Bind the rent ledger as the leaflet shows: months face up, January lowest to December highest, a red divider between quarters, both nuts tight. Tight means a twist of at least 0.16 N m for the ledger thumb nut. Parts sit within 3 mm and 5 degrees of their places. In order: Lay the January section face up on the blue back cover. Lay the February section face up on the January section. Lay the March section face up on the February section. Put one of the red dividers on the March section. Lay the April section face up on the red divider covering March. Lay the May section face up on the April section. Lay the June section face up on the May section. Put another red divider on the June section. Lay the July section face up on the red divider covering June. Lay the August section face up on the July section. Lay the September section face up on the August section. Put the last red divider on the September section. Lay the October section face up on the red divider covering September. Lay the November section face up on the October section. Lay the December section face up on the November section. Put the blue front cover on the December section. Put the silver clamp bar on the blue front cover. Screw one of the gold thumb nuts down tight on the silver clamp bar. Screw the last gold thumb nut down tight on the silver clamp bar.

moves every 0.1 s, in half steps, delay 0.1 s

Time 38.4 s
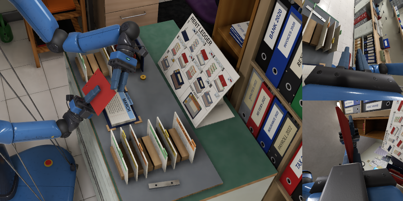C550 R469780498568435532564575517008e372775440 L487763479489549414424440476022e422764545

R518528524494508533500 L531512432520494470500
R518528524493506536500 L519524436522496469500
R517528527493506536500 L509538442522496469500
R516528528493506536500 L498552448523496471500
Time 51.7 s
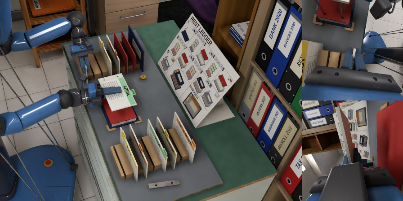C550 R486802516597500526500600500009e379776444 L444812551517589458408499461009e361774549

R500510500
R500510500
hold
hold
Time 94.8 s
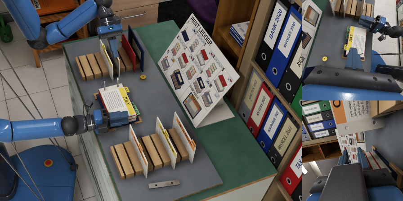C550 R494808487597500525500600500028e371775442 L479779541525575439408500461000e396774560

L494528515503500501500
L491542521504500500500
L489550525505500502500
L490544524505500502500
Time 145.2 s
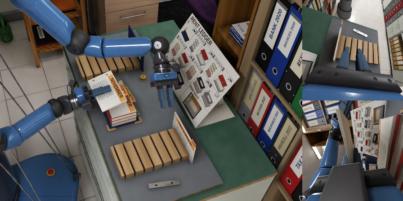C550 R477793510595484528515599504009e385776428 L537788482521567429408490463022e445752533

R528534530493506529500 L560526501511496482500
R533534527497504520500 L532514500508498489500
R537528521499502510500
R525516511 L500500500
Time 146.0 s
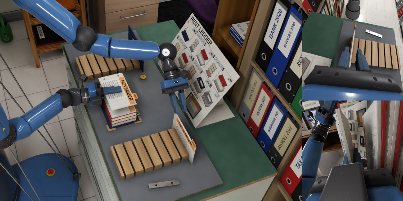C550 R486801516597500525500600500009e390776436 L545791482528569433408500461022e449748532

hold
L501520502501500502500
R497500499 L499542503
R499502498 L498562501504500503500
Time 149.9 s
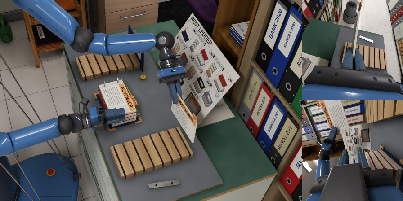C550 R489799483596490525510599503028e373774421 L536776483523564427408489462009e443754534

R460474474513498465500 L385494503486504536500
R460476474511498466500 L384496505487506537500
R460476474511498466500 L384496505487506537500
R462476473512500464500 L385494503487506537500
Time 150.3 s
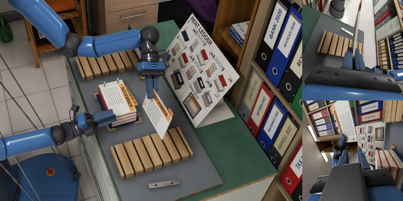C550 R480793477590464524534593512028e372774421 L511774484505560420414462467009e430763537

R461476471512500464500 L385494503487504537500
R459476472513498465500 L383494504487504539500
R468470476510498469500 L395494504487504535500
R488458484509500472500 L417494503489504529500
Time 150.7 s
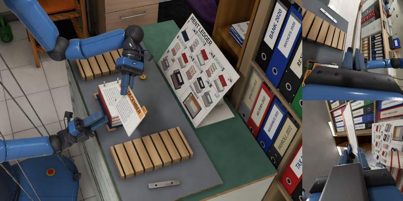C550 R470787470576438521559578521028e373774423 L483772485486550415429435474009e417770539

R515448494507500480500 L446496502492504518500
R542442506 L477500499496502509500
R552444512
R548454512
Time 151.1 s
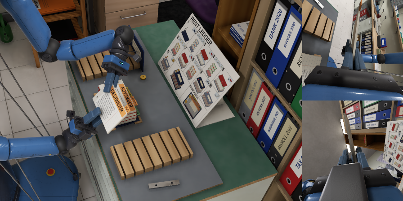C550 R476776470570431519565572523028e376775426 L476772485480546413434428477009e412772539

R532470507
R511486503 L498498501
R501496502
hold
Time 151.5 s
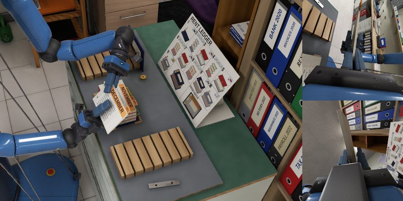C550 R482771472570431519565572523028e377775427 L476772485480546413434428477009e413772539

R500500500500500500472
hold
hold
L500500500
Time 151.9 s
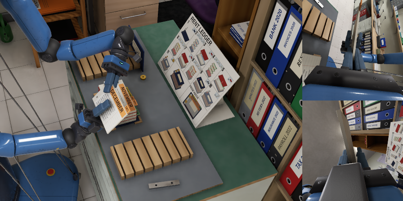C550 R482771472570431519565572523014e377775427 L476772485480546413434428477009e412772539

hold
hold
L500500500500500500513
hold
hold
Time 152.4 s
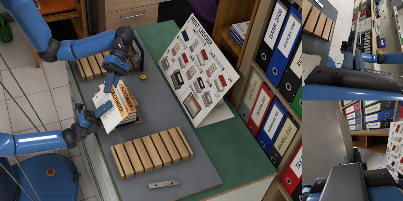C550 R482771472570431519565572523009e377775427 L476772485480546413435428477009e413772539

hold
hold
hold
R491508500 L507492508499500498500
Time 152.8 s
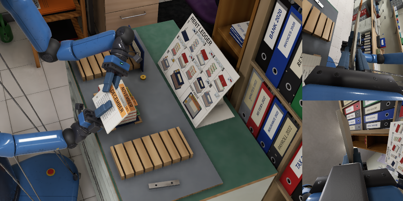C550 R482771472570431519565572523009e377775427 L476772485480546413435428477022e413772539

R478524501499500503500 L523478521501500497500
R477534515497502511500 L542482543502498492500
R488536541494502522500 L558500564503494480500
R498536558491500528500 L567518579503492473500
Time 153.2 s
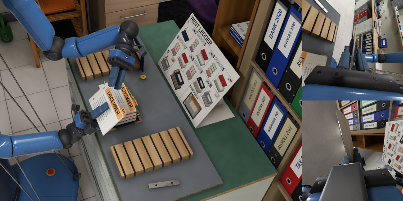C550 R478778476576438519559578521009e376775425 L485770494486548413430434475022e418769542

R500534566488500532500 L565526587507492471500
R501532568488500532500 L558530591508494470500
R502532565488500532500 L552530592509494472500
R502532565489502534500 L547530595512494473500
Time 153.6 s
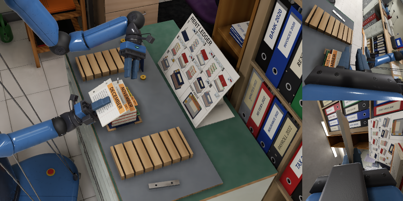C550 R478785490588459523539591513009e379775422 L498776513501553416418451469022e422767548

R500532566489502534500 L540530599514496472500
R500532566488500532500 L534530602515498473500
R501534564488500532500 L528528603514498476500
R505536562490500531500 L522528605515498478500
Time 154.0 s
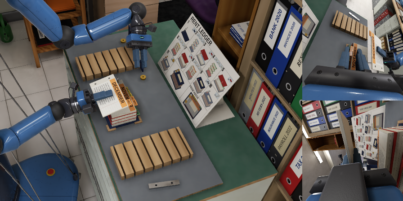C550 R479794506596487524512599504009e383776425 L507783539515561422411474463022e425765555

R515536560492500527500 L517528605518498479500
R526536547493500520500 L511528606518500479500
R534530532 L504528605519502480500
R528520517499500503500 L498524595516502484500
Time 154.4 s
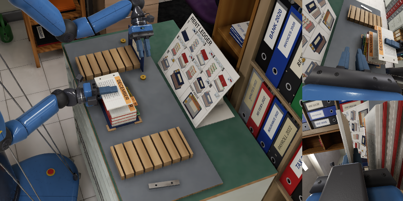C550 R485801516597499525501600500009e389776435 L509789562525567430408493461022e425763563

R512508505 L496518575514500488500
L495512549509500492500
L497504520
L499500503502500499500
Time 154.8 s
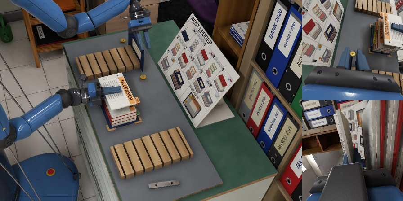C550 R485801516597500525500600500009e390776436 L508792571528569433408500461022e425762567

hold
hold
hold
R502500499 L495512507504500503500
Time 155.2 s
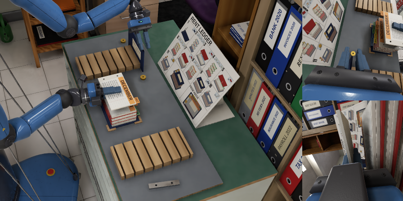C550 R485801516597500525500600500009e390776436 L508792571528569434408500461022e425762567

L491528517508500502500
R501500497 L487544526512500505500
R502502499 L485552531515500506500
R500506500 L489546529512500505500
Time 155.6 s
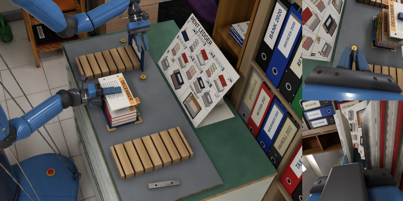C550 R486802515597499525500600500009e390776436 L506800576526575440408500461022e424762567

R500508500 L491534521509500504478
R500508500 L495518512506500503500
R500508500
R499506498
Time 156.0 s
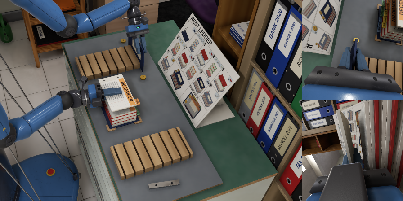C550 R486804516597500525500600500009e390776437 L505805579524579443408500461009e424762568

hold
hold
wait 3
R500498500500500500510 L506474490496500497500
R500498500500500500507 L511446475490500494500
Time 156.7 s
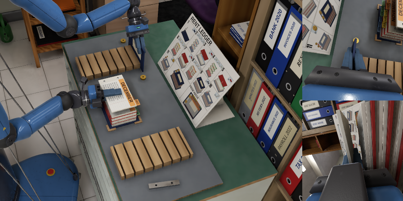C550 R486804515597500525500600500009e390776437 L505805578524578442408499461009e424762568

R500500500 L517422461487500493500
L520408450484500493500
L523402443482500492500
R499500498500500500506 L523400443482500492500
